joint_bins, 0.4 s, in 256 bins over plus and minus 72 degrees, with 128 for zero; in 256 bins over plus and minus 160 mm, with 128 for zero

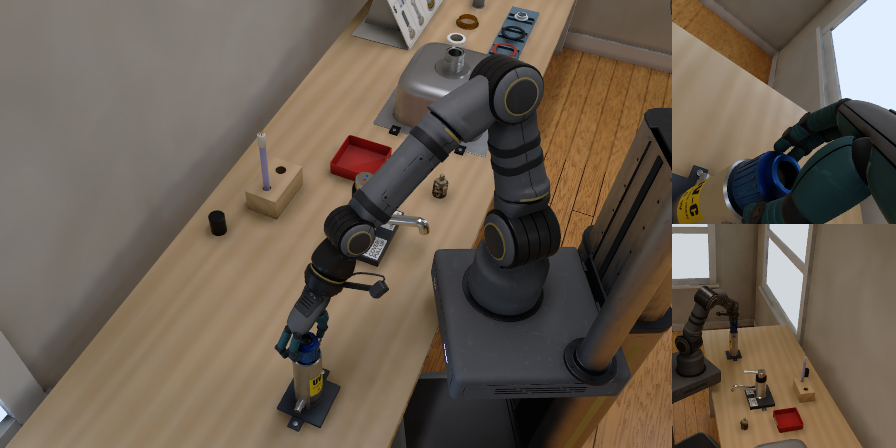R joints -110 -20 -91 128 -9 18 -22, 424 147 201, 0 0 -100, 74 67 0, 46, tips 13 10 105, 18 68 106, 3 69 106. Torso joints 538. Base. Camera 397 707 1138, -2 -66 -75, -100 3 1

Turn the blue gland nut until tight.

99 83 122 87 113 196 57 146 128 128 128 128 128 128 128 128 128 128 128 128 128
